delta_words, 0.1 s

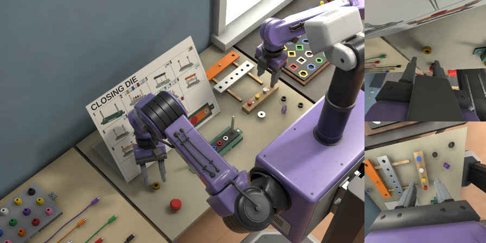R 255 1364 1156, 0 100 0, 69 0 -73, 48. L -119 1443 814, 12 87 -49, 97 0 23, 44. Base. Camera 1496, -2 81 58, 100 2 0

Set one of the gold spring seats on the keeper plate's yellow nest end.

R right 0 tipaway 0 L right 1 down 28 B500500500
